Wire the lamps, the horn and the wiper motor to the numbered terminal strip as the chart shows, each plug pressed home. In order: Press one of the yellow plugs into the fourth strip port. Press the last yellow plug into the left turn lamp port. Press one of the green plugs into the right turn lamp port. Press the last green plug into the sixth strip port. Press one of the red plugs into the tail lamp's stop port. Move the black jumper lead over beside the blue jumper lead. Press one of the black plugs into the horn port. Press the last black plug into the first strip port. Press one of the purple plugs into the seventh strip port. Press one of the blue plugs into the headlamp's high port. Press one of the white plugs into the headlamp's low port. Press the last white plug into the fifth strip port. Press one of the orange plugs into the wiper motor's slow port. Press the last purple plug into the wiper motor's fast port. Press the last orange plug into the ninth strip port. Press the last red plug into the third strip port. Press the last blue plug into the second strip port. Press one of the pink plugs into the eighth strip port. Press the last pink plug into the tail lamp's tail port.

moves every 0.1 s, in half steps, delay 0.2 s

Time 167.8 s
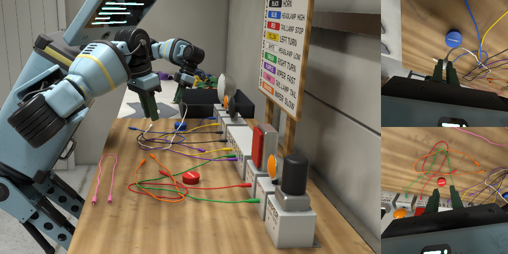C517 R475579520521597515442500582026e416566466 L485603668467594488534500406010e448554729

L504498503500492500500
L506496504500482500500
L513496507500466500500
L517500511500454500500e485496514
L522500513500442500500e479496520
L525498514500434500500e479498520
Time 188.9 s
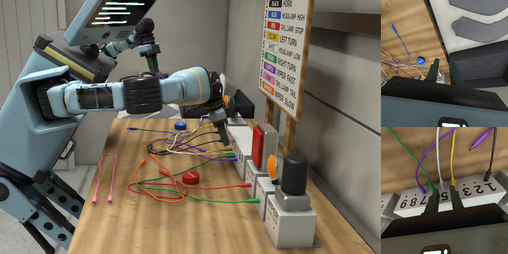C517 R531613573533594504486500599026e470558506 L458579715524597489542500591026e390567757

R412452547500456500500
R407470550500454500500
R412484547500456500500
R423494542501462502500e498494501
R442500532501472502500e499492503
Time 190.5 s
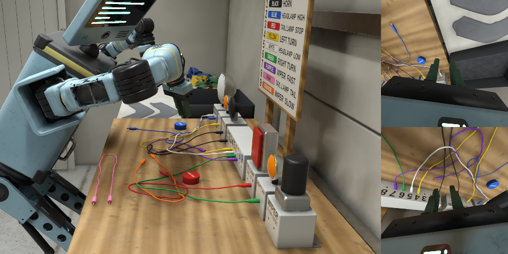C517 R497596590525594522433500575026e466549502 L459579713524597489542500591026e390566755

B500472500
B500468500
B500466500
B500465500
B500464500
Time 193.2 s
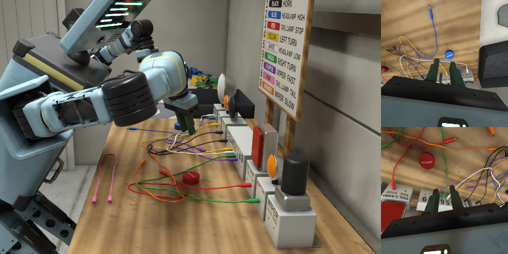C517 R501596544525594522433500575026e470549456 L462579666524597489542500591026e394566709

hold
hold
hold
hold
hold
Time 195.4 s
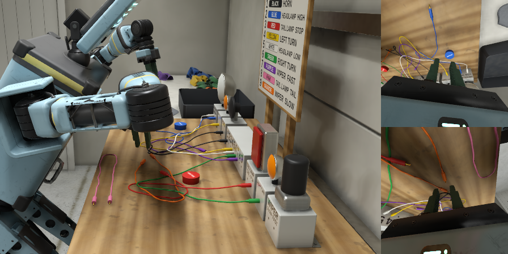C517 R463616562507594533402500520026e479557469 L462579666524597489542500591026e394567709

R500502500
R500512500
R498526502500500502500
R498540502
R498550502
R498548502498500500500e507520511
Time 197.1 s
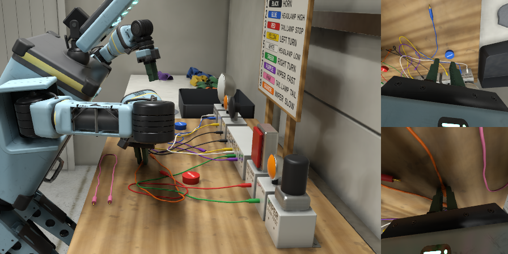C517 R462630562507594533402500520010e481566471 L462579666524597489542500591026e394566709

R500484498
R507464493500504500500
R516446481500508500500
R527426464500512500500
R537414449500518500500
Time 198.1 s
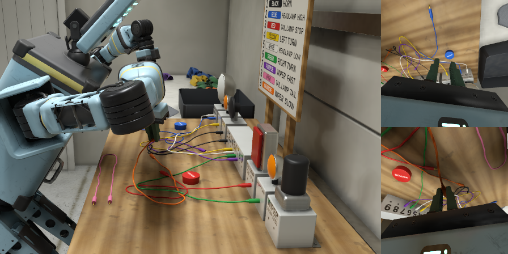C517 R475602546514594531409500541010e469553453 L462579666524597489542500591026e394567709

R574472406500534500500e450510450
R577486400498538500500
R579496396498540500500
R579502396500540500500
R579502396500538500500
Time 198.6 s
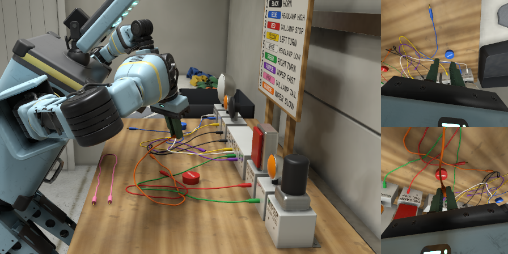C517 R497593518523594524430499571010e453555435 L462579666524597489542500591026e394566709

R581502395498540500500e475508482
R581504397498540500500
R579512400498538500500
R575526404500536500500
R572542408500534498500
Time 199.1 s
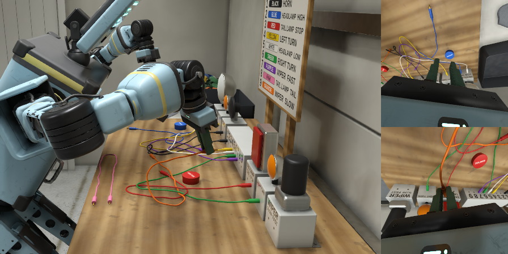C517 R516594492529595515456499590010e447558430 L462579666524597489542500591026e394567709

R568558416498532498500
R559570427498528500500e508516503
R551576442498524500500e510512505
R539572461498516498500
R528566478498510498500
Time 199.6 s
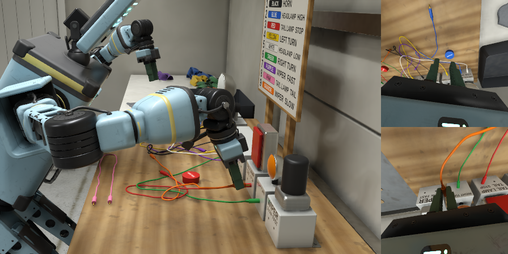C517 R535610468532595505486499599010e448564430 L462579666524597489542500591026e394566709

R517554491
R510540499
R506526503
R504516502
hold
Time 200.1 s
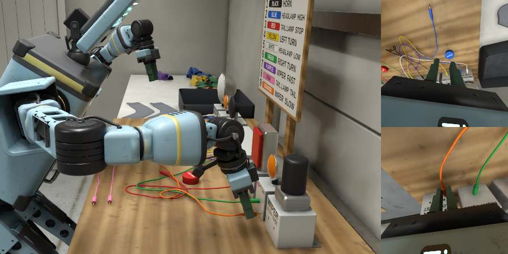C517 R539623465533594503491500600010e450567431 L462579666524597489542500591026e394566709

R500502502
hold
hold
R507494491
R514490481
R515494485
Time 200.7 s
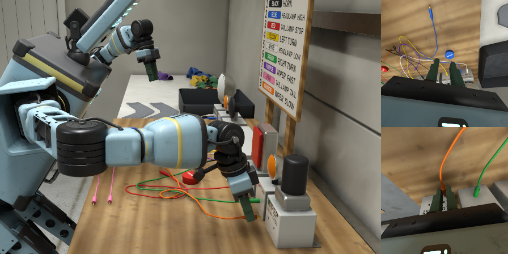C517 R539624465533594503490500600010e451568431 L462579666524597489542500591026e394566709

R512502495
R512504501
R512502501
R512500501
R514500503
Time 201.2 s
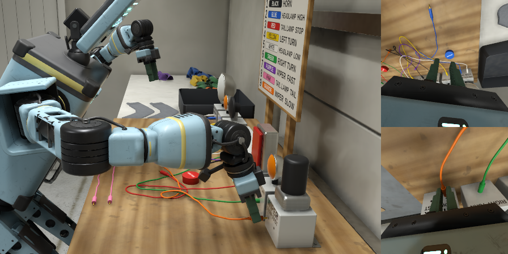C517 R543623463533594503490500600010e453568433 L462579666524597489542500591026e394566709

R518500504
R522500502
R526500502
R530500503
hold
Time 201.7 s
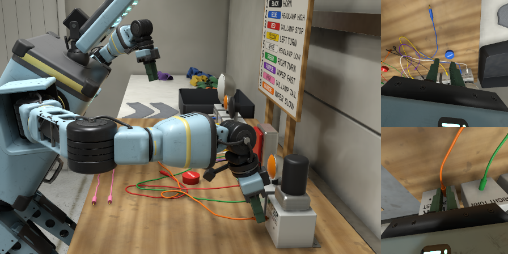C517 R545623463531595503491500600010e456568435 L462579666524597489542500591026e394566709

R522500502
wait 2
R508500501
R496500500
R494500501
R496500502
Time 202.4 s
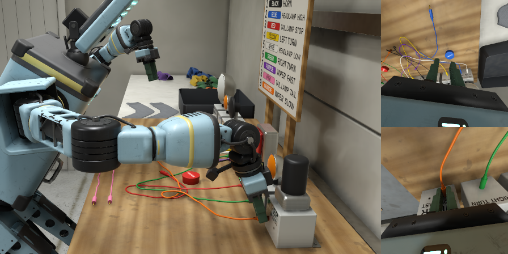C517 R546623463531595503490500600010e457568436 L462579666524597489542500591026e394566709

hold
hold
R496500502502500500510
R496500502502500502509e500492500
hold
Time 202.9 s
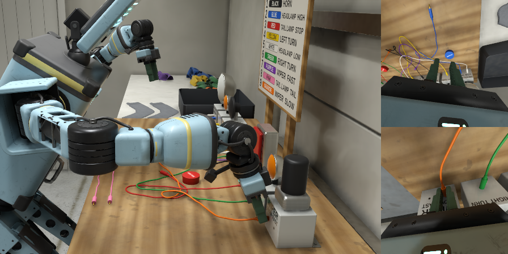C517 R546623463533594503491500600010e455569435 L462579666524597489542500591026e394566709

hold
R500498500
R498492500
R498480500
R493464507500502500500
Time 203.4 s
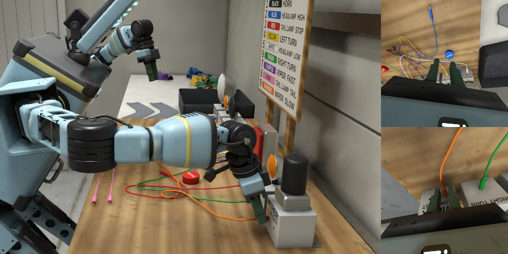C517 R546623463532595503491500600019e455568435 L462579666524597489542500591026e394567709

R490446517500506500507
R487430535500514500500
R483420555500520500500
R481426579500526500500e520462524
R480436595500534500500e531454537
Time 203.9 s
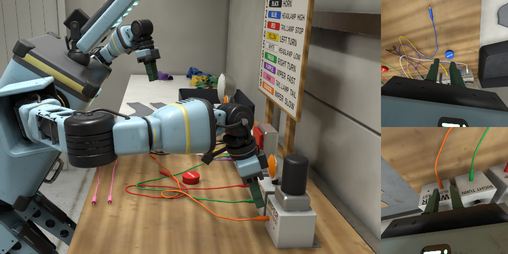C517 R544612467533594502496499600026e455564435 L462579666524597489542500591026e394567709

R479454609500540502500
R476472616502542502500
R473490622502544502500
R475496624500546500500e555474583
R479500625500544500500e554468597
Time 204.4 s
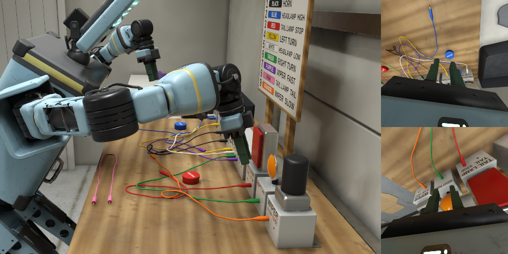C517 R538597493532594491528500596026e464554446 L462579666523597489542500591026e394566709

R483498623500544502500
R488500611502540502500
R494502594502534500500
R494500566502524500500
R494500542500516500500
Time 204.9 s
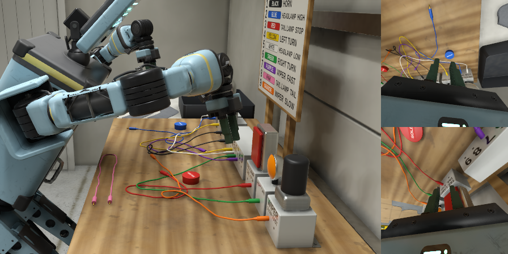C517 R533596526525594478564500577026e478548472 L462579667524597489542500591026e394566709

R496500520
hold
hold
B500500501
B497500510
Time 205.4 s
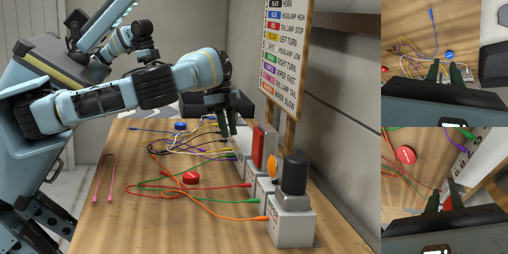C517 R532596536523594475573500568026e481548482 L462579666524597489542500591026e394566709

B493500527
B489499545
B486498557
B485497561
B486498557
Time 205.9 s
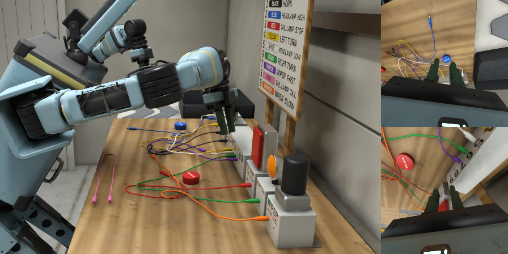C517 R531596547524594477568500573026e484548489 L452579672524597491535500594026e380566709

B488498548
B492499531
B497500512
hold
R504502501
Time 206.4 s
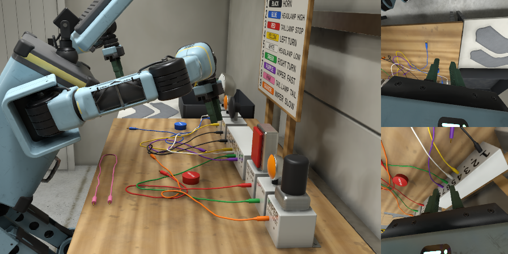C517 R523596574528594482553500585026e489548508 L422579682526596496517500599026e346567705

hold
hold
hold
hold
R499502502
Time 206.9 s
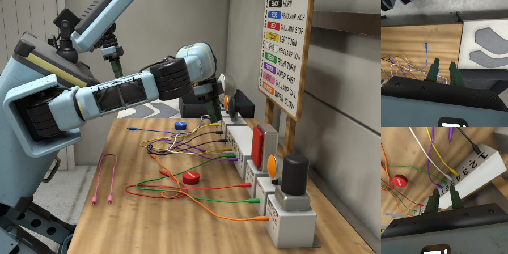C517 R524596574528594482553500585026e489548509 L423579682526597496517500599026e346566705

R495504509500504500500
R490508522500508500500
R482518538500516500500
R477530551500522500500
R472546560500524500500
R471558562498524499500
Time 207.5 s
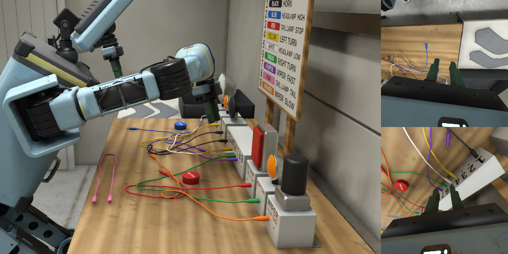C517 R522598579527594481558500581026e489549514 L423579682526597496517500599026e346566705

R474560554498522499500e491530565
R480556544500518500500e490524550
R485542529502512501500
R491528518500508500500
R497512508
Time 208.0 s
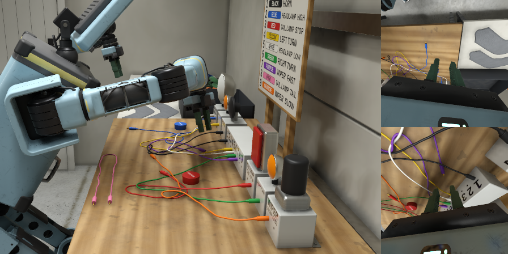C517 R515612593523594474574500567026e487556531 L423579682526597496517500599026e346566705

hold
R500500500
hold
R500502500500500500497
R501512496
R505524491503498499500
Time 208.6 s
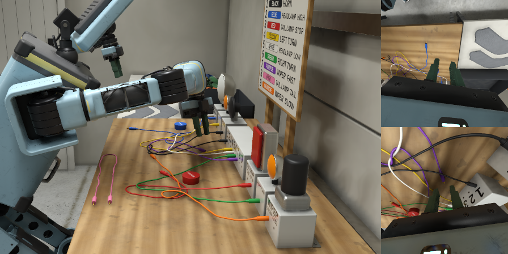C517 R513616596522594474576500565026e486558534 L423579682526597496517500599026e346566705

R507536488
R507544486502498501500
R506544489
R503538497
R500528500
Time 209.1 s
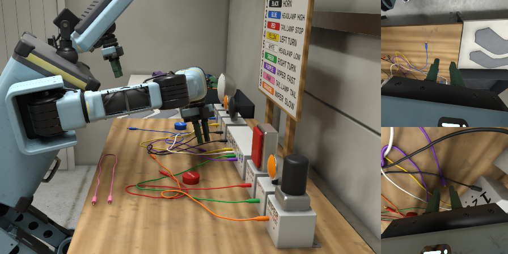C517 R515624593522594475575499566023e488563531 L423579682526597496517500599026e346567705

R500518500500500500496
R498510506
R491506512
R490502516
R491500514
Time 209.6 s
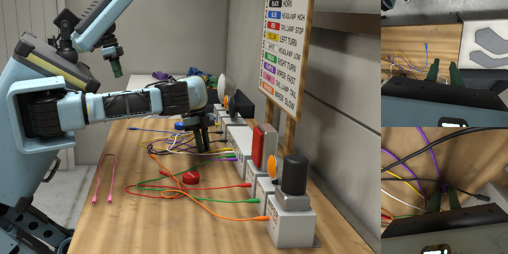C517 R515630593522594475575500566019e488566531 L423579682526597496517500599026e346566705

hold
R497500503
Re499494504
hold
hold
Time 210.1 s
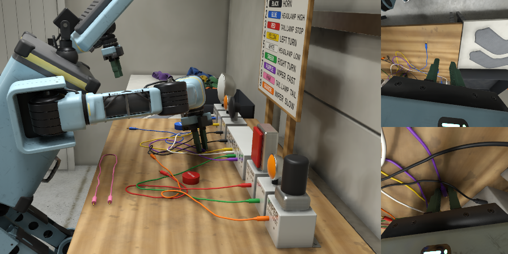C517 R513630596522594475575500566019e488566534 L423579682526597496517500599026e346566705

hold
R501500498500500500481
hold
hold
hold
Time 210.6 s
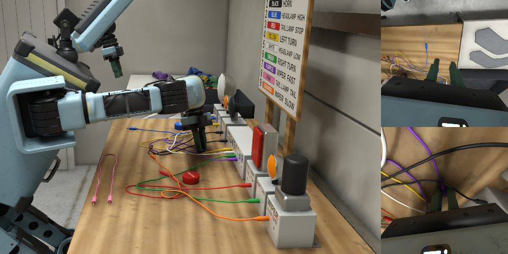C517 R513630596522594475575499566010e488565534 L423579682526597496517500599026e346566705

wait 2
R500494500
R500486500499500502500
R500470500
R499456502
R500446500
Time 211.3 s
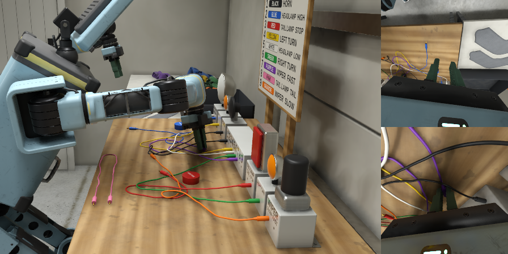C517 R513627596522594475575500566010e487564534 L423579682526597496517500599026e346566705

R500444500
R500454500
R500470500e496478501
R500486500
hold
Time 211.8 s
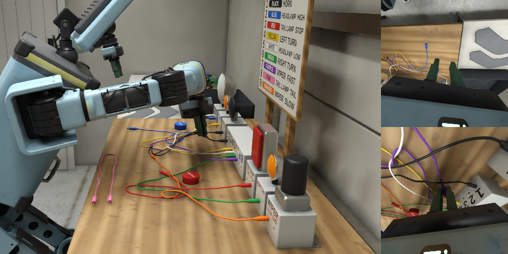C517 R513615596521594475575500566010e487559533 L423579682526597496517500599026e346566705

hold
hold
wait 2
R500488489500498500500
R503476475500496500500
R508456456501492498500
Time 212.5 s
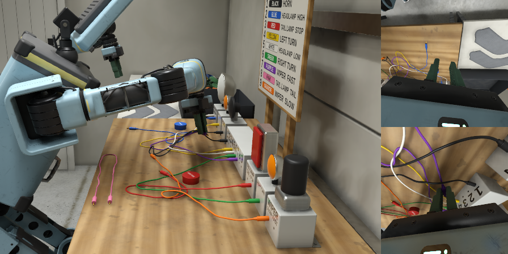C517 R513614595522594475575500566010e486557533 L423579682526597496517500599026e345566705

R511440440500488500500
R514430422500484500500
R516430404500482500500e503460399
R518442392498480499500e498468389
R520458386498478499500e493482385
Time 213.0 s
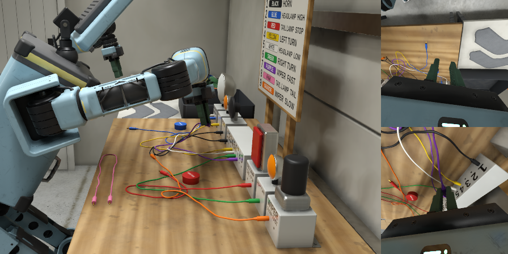C517 R516600580525594478567499574010e489550518 L423579682526597496517500599026e345566705

R521476380498478499500e488498376
R523492374500478500500e480510374
R523496372500476500500e471518375
R522498370498476499500e464526378
R521500373498476499500e456526388
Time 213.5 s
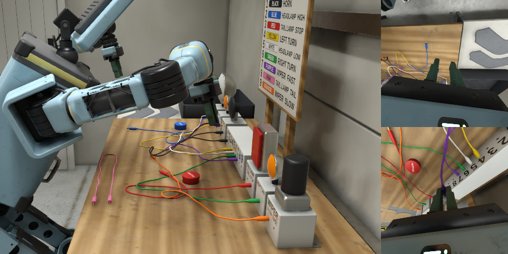C517 R521592548530594484551499586010e486547486 L423579682526597496517500599026e346567705

R522502376498476499500e450526399
R522500389498478499500e448526411
R515500406498482499500
R512500432498488499500
R508500454498492499500
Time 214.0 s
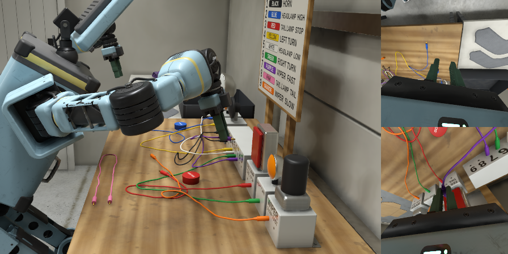C517 R527592515533594490531500595010e474554456 L423579682526597496517500599026e345566705

R504500478
hold
hold
hold
hold
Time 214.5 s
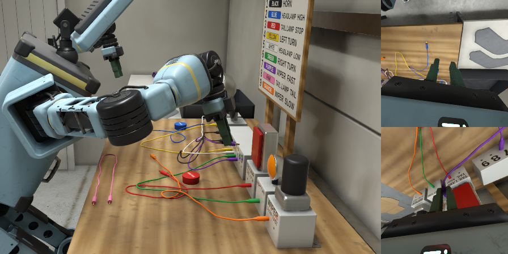C517 R528592507533594491526500597010e469557449 L423579682526597496517500599026e346566705

hold
hold
hold
hold
hold
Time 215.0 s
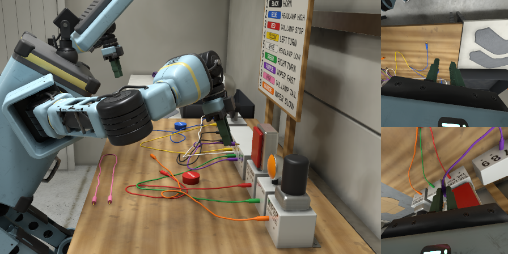C517 R528592507533594491526500597010e469557449 L423579682526597496517500599026e346566705

hold
hold
hold
hold
hold
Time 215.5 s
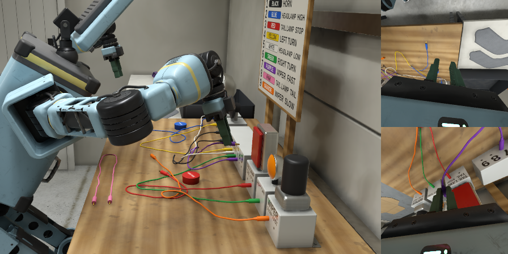C517 R528592507533594491526500597010e469557449 L423579682526597496517500599026e346566705

hold
hold
hold
hold
hold
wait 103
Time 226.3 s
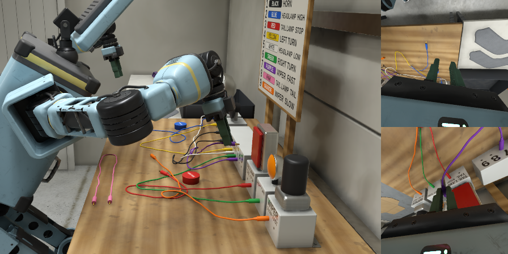C517 R528592507533594491526500597010e469557449 L423579682526597496517500599026e346566705

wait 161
R504498489500498500500
R506498477502494501500
R508500460502492501500
R509502448500490500500
R511500442499490497500
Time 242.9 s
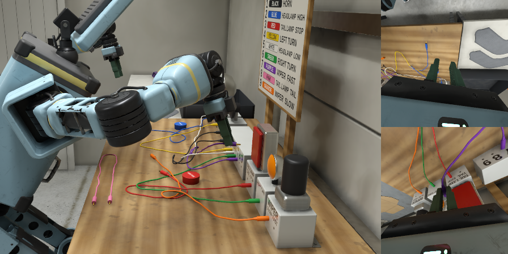C517 R529591505533594492524500597010e467558448 L423579682526597496517500599026e346566705

R510500444499490497500
R508500456500492500500
R507500470500494500500
R503500486
hold
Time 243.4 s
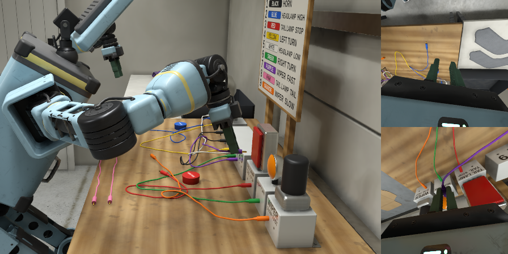C517 R531592491534594495515500599010e461562441 L422579682526597496517500599026e346566705

hold
hold
hold
hold
hold
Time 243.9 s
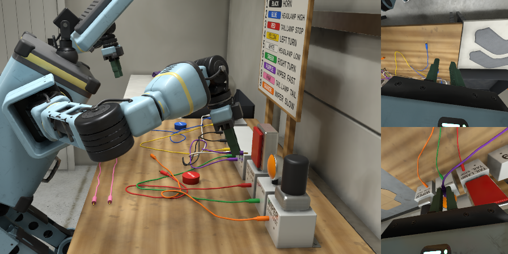C517 R532592489534594495514500599010e460563440 L423579682526597496517500599026e346566705

hold
R501500498
hold
hold
hold
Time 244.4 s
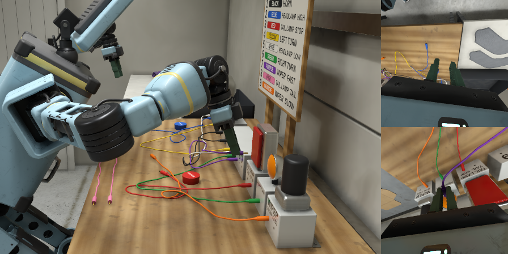C517 R532592489534594495514500599010e460563440 L423579682526597496517500599026e346566705

hold
hold
hold
hold
hold
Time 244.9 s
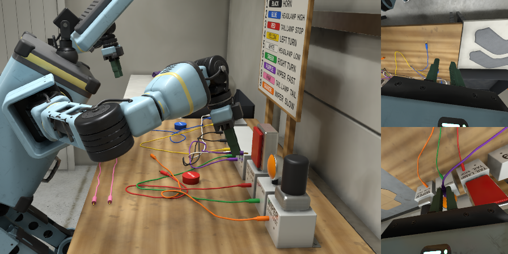C517 R532592489534594495514500599010e460563440 L423579682526597496517500599026e346566705

hold
hold
hold
hold
hold
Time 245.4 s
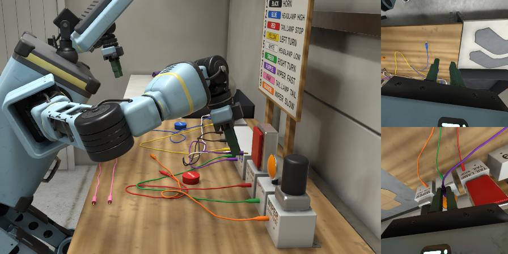C517 R532592489534594495514500599010e460563440 L423579682526597496517500599026e346566705

hold
hold
hold
hold
hold
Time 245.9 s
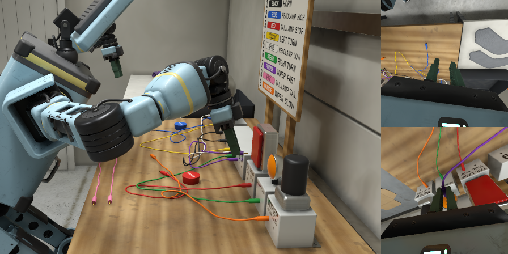C517 R532592489534594495514500599010e460563440 L423579682526597496517500599026e346566705

hold
hold
hold
hold
hold
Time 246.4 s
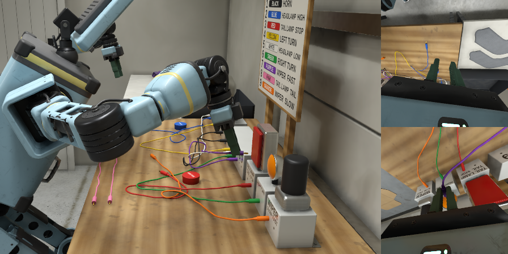C517 R532592489534594495514500599010e460563440 L423579682526597496517500599026e346566705

hold
hold
hold
hold
hold
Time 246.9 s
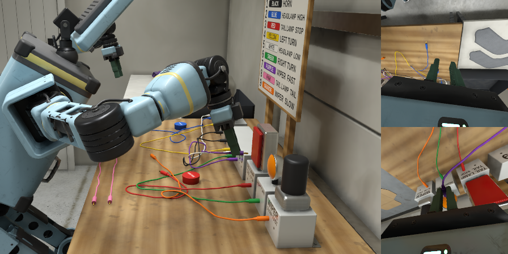C517 R532592489534594495514500599010e460563440 L423579682526597496517500599026e346566705

hold
hold
hold
hold
hold
hold
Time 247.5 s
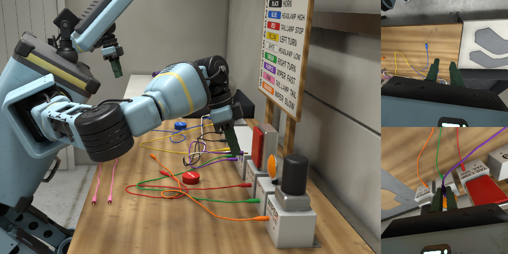C517 R532592489534594495514500599010e460563440 L423579682526597496517500599026e346566705

hold
hold
hold
hold
hold
hold
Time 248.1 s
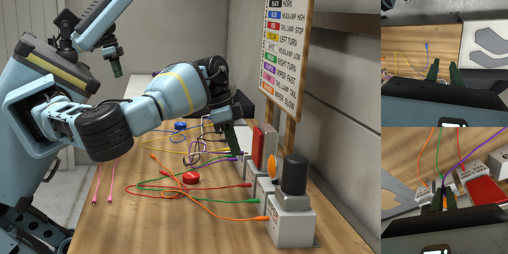C517 R532592489534594495514500599010e460563440 L423579682526597496517500599026e346566705

hold
hold
hold
hold
hold
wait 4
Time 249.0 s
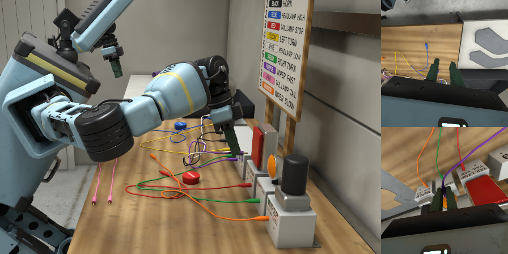C517 R532592489534594495514500599010e460563440 L423579682526597496517500599026e346566705

hold
hold
hold
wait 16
R502500490500498500500
R504500478500496500500
